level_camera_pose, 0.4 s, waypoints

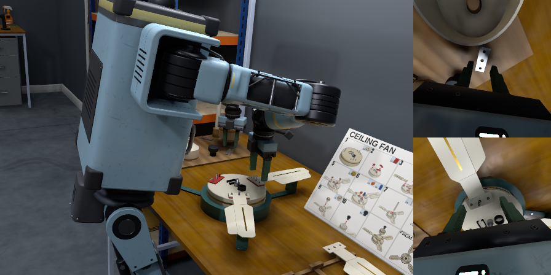R 206 555 1256, -1 100 1, 34 1 -94, 74. L 141 618 1674, 0 100 -1, 94 -1 -34, 37. Base. Camera 668, 2 34 94, 100 -6 0
R551639564499600501534501406074 L535655668500600499594499466037 B500500500

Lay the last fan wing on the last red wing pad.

R557638556500600501476501403074
